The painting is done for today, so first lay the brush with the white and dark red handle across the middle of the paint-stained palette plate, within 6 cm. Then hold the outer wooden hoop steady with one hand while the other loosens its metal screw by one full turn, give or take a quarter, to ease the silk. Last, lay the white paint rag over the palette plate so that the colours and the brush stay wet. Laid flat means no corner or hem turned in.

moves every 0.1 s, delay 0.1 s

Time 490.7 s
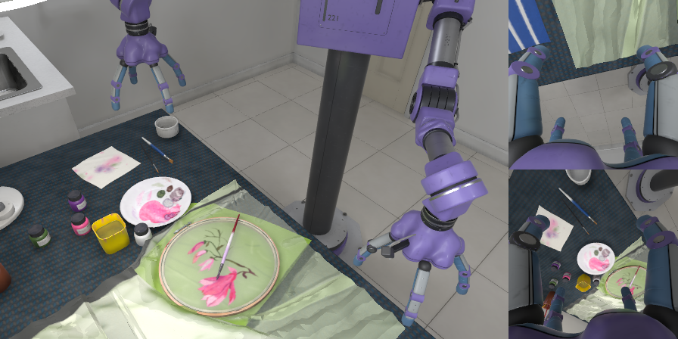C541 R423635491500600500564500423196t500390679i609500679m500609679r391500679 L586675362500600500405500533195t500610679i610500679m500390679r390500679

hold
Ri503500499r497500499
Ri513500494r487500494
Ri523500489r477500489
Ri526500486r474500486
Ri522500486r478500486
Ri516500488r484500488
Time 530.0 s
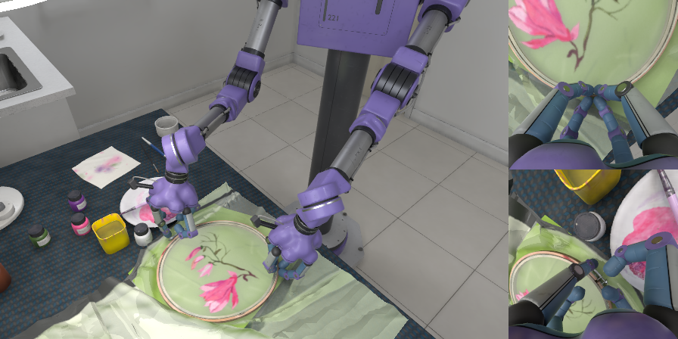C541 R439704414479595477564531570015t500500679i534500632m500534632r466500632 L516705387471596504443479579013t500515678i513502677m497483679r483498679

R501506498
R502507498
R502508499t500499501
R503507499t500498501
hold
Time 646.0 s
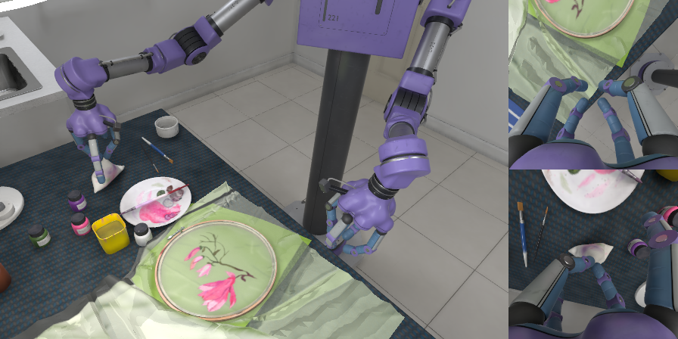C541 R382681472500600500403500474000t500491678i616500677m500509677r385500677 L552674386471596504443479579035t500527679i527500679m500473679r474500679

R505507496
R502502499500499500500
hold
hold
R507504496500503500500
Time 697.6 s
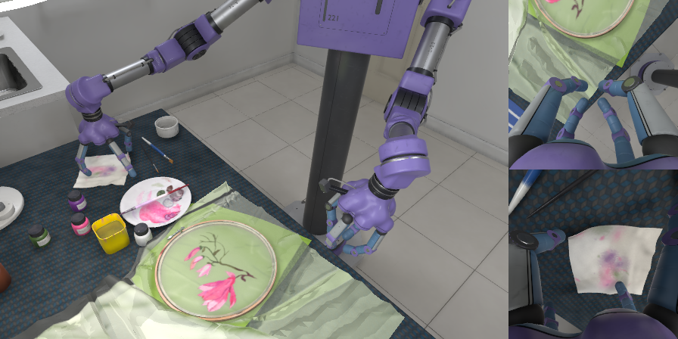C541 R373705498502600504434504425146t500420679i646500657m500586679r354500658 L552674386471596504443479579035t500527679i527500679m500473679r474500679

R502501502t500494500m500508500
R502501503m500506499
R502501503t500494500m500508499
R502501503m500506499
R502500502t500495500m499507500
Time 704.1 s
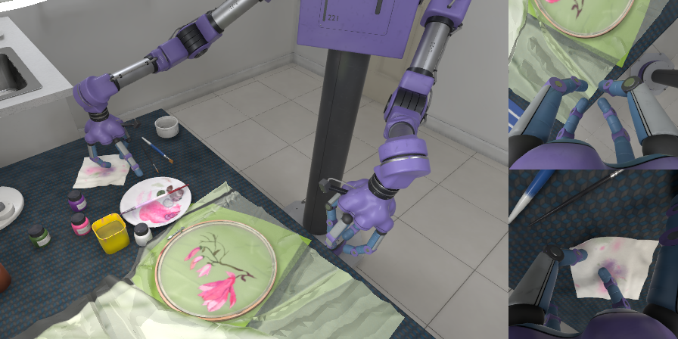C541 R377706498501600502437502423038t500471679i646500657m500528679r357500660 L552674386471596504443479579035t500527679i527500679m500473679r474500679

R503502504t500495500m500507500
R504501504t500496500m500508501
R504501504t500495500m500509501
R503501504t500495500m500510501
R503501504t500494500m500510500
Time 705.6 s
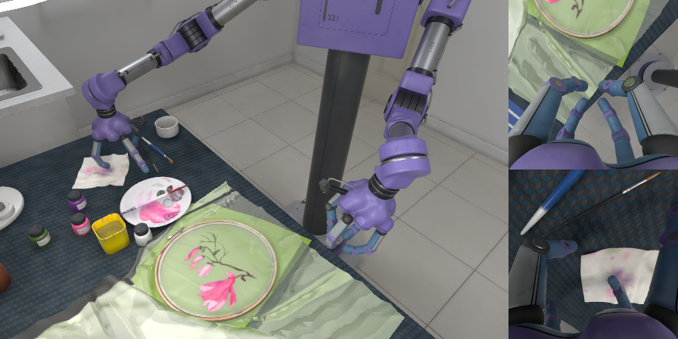C541 R381706503501600502437502423095t500446679i646500657m500560678r357500660 L552674386471596504443479579035t500527679i527500679m500473679r474500679

R500487500m500503500
R500483500m500496500
R500481500m500493500
R500482500
R499489500
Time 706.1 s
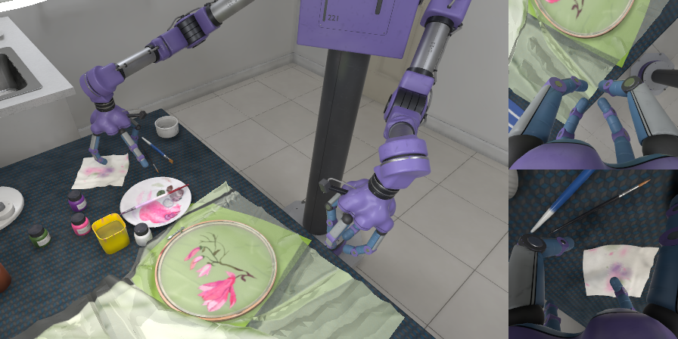C541 R382699503501600502437502423106t500439679i646500657m500565679r357500660 L552674386471596504443479579035t500527679i527500679m500473679r474500679

hold
hold
hold
R501500495499500500500t500506500m500494500r497500498
R501500490499500499500t500512500m500488500
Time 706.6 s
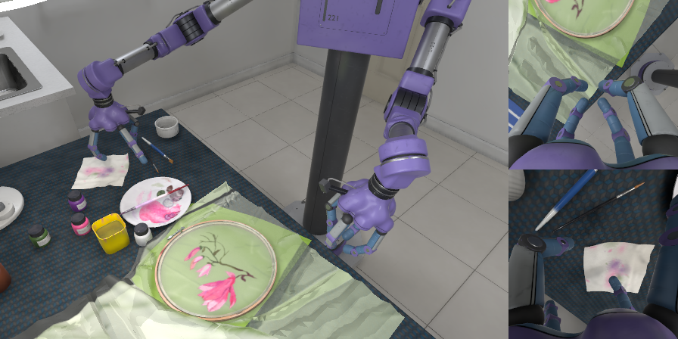C541 R381696503501600502437502423104t500439679i646500657m500562679r357500660 L552674386471596504443479579035t500527679i527500679m500473679r474500679

R501501487499500499500t500512500m500488500
R501501487499500499500t500512500m500487500
R501501487t500512500m500488500
R501500487499500500500t500512500m500487500
R501500488499500499500t500513500m500487500
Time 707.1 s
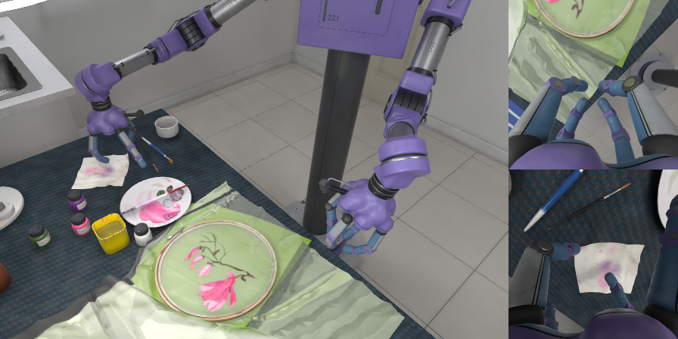C541 R382696497503600500437502423071t500456679i646500657m500546679r354500658 L552674386471596504443479579035t500527679i527500679m500473679r474500679

R501500488499500499500t500513500m500487500
R501501487499500499500t500506500m500487500
R501501487t500506500m500494500
R501501487499500500500t500502499m500497499
R501501487498500500500t500507498i498500502m500494497r502500502
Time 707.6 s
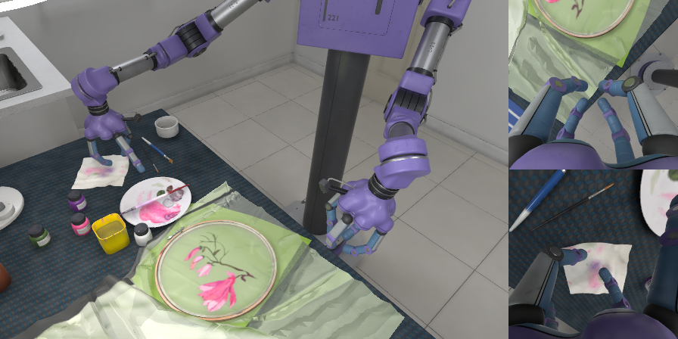C541 R382697490504600499437502422038t500471679i646500657m500529680r354500657 L552674386471596504443479579035t500527679i527500679m500473679r474500679

R501500487t500501500i500499500m500498500r499500500
R501500488499500499500
R501501488i500500499
R501501488499500499500i502500498
R501500487
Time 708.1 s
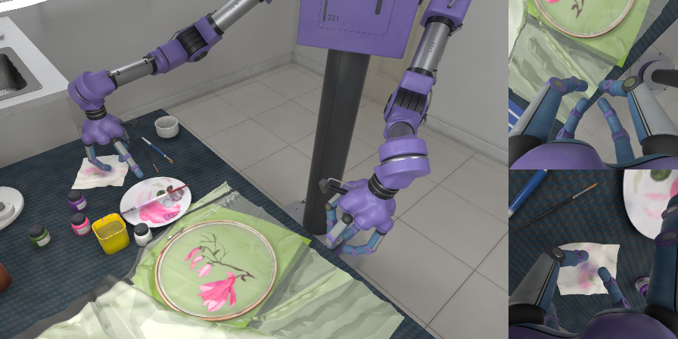C541 R383697483506600496437501422033t500474679i644500659m500527679r354500658 L552674386471596504443479579035t500527679i527500679m500473679r474500679

R501501487499500499500i505500496
R500502488r499500499
R500503488499500500500i502500498
R501505490499500500500
R501507492
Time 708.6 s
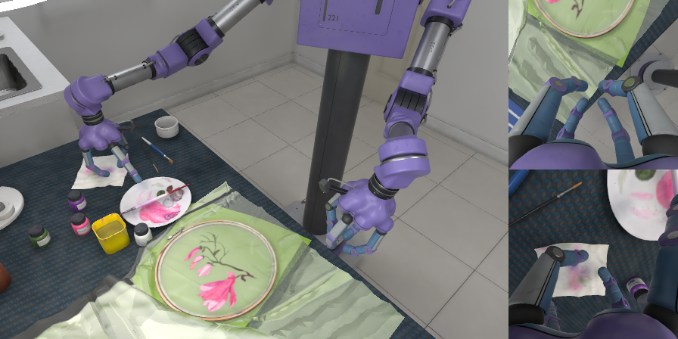C541 R383698477507600495437501422033t500474679i647500657m500527679r355500659 L552674386471596504443479579035t500527679i527500679m500473679r474500679

R501510496499500500500
R500511498
R499511500
R500510500
R500506500
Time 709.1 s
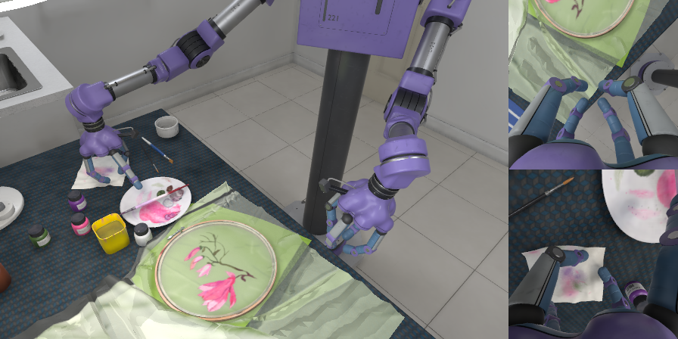C541 R383703474508599494437500422033t500474679i646500657m500527679r355500659 L552674386471596504443479579035t500527679i527500679m500473679r474500679

hold
hold
hold
R500502500
R500505500
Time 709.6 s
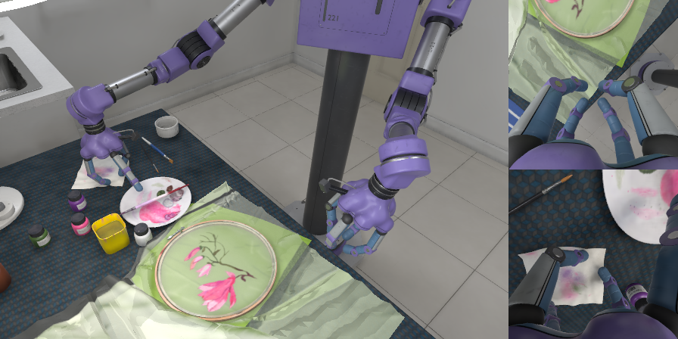C541 R383704474507600493437500422033t500474679i646500657m500527679r355500659 L552674386471596504443479579035t500527679i527500679m500473679r474500679

R501505500
R500504500
hold
Rm499500500
hold
R501503500t500505500m499495500
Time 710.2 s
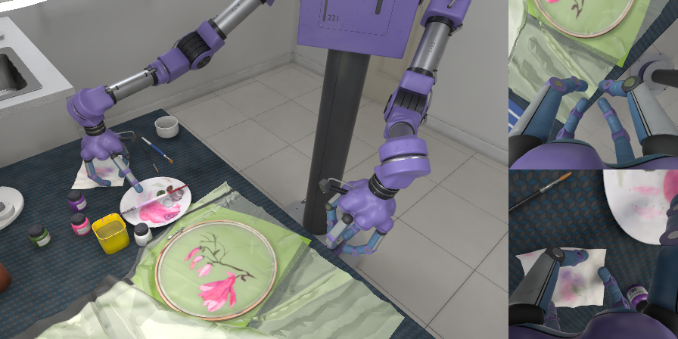C541 R383706474507600493437500422033t500474679i646500657m500526679r355500659 L552674386471596504443479579035t500527679i527500679m500473679r474500679

hold
Rt500505500m500494500
Rt500506500m500494500
Rm500494500
Rt500506500m500494500
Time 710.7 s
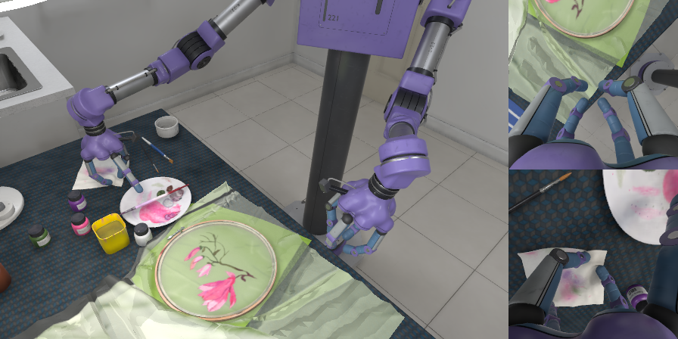C541 R383706474507600493437500422021t500480679i646500657m500520679r355500659 L552674386471596504443479579035t500527679i527500679m500473679r474500679

Rt500506499m500494499
Rt500506499m500494499
Rt500506500m500494500
Rt500505500m500495500
Rt500505500m500495500
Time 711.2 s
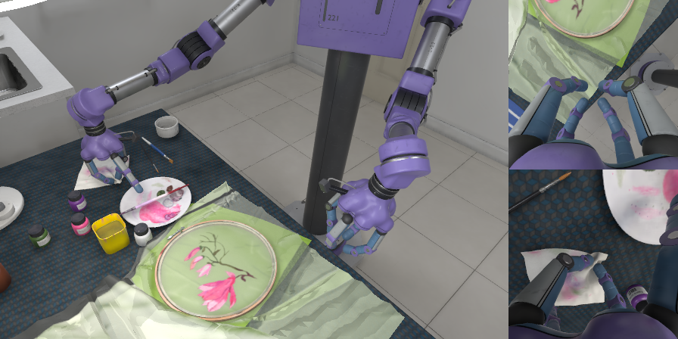C541 R383706474507600493437499422005t500488679i646500657m500512679r355500659 L552674386471596504443479579035t500527679i527500679m500473679r474500679

Rt500506500m500493500
Rm500493502
Rt500504498i499500501m500494497r499500499
Rt500512493i495500504m500486492r501500501
Rt500518490i493500506m500479488r505500504
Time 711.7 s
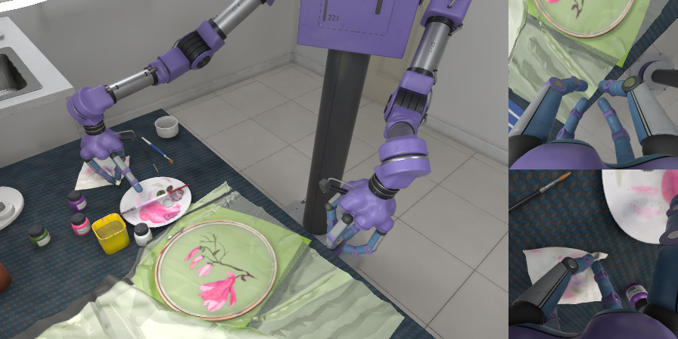C541 R383705474507600493437499422000t500489681i646500658m500508682r356500659 L552674386471596504443479579035t500527679i527500679m500473679r474500679

R502503501t500519490i492500506m500476487r509500507
R504500499501500500500i492500506r509500507
R505497498502500501500i492500506m500476486r508500506
R505493497502500502500i492500505r508500505
R504491497502500502500i492500505r508500505
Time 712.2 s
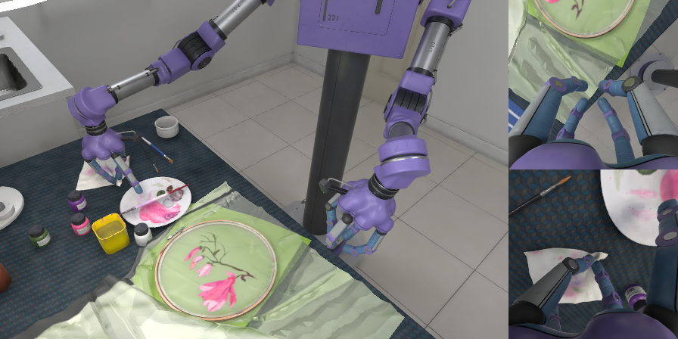C541 R384704474506600495437500422000t500490682i634500667m500508682r366500668 L552674386471596504443479579035t500527679i527500679m500473679r474500679

R504491497i492500505r508500505
R503494497501500501500i492500505r508500505
R501497499i492500505r507500504
Ri491500504
Ri493500503
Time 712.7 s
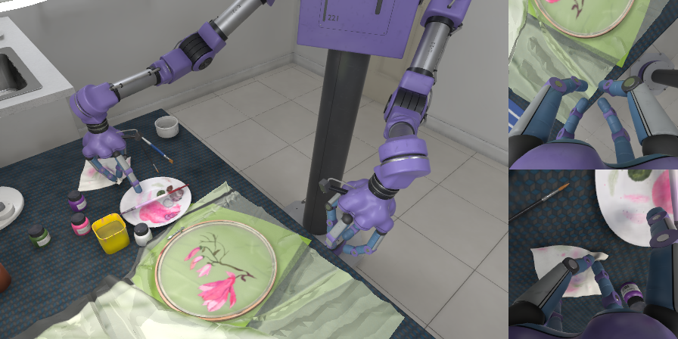C541 R386701472503600497437500422000t500490682i622500674m500508682r378500675 L552674386471596504443479579035t500527679i527500679m500473679r474500679

Ri495500502r503500501
hold
R502498499i498500501r503500501
R506496496501499501500r503500501
R509494494502497502500
R510494493502497502500
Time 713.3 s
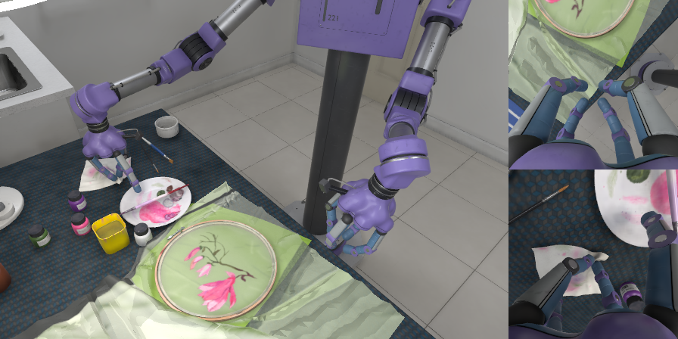C541 R387700472503600497437500422000t500490682i616500677m500508682r383500676 L552674386471596504443479579035t500527679i527500679m500473679r474500679

R510494494502498502500
R510495493501498501500
R511496492
R512497492501499500500
R513498492
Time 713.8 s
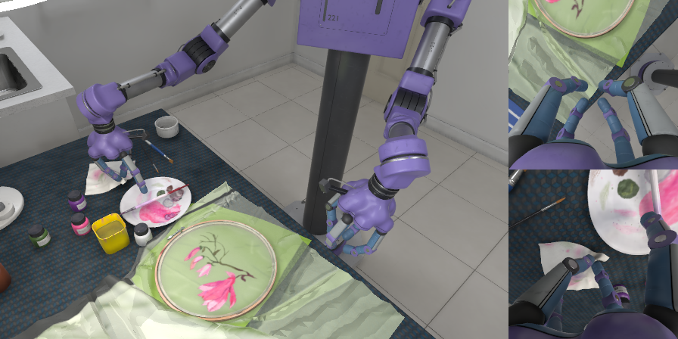C541 R392697468500600499441500420000t500490682i616500677m500508682r384500677 L552674386471596504443479579035t500527679i527500679m500473679r474500679

R513499491
R513500492500500500500
R513500492
R512499491
R512500492
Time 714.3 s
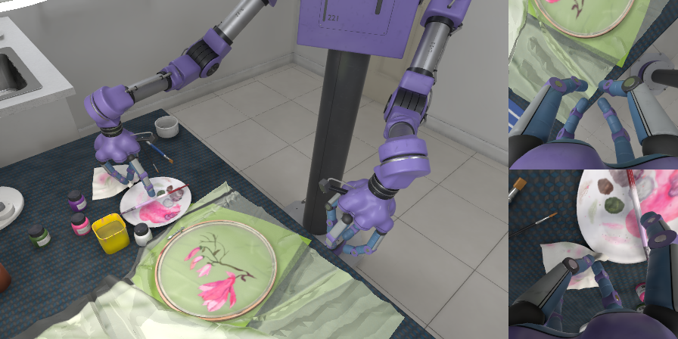C541 R399697464500600500441500419000t500490682i615500677m500508682r384500677 L552674386471596504443479579035t500527679i527500679m500473679r474500679

R513500492
R513500492
R513500491
R512500492
R508500494
